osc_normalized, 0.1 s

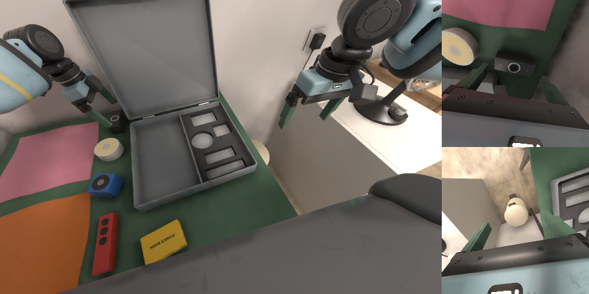R 431 -298 144, 0 0 -100, 0 100 0, 110. L 702 239 64, 0 -21 -98, 100 -2 0, 108. Base. Camera 214 -20 418, 56 -15 -81, -27 -96 0

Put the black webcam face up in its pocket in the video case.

[0.000, 0.000, 0.000, 0.000, 0.000, 0.000, -1.00, -0.001, -0.002, -0.062, 0.000, 0.000, 0.000, -0.85, 0.000, 0.000, 0.000]
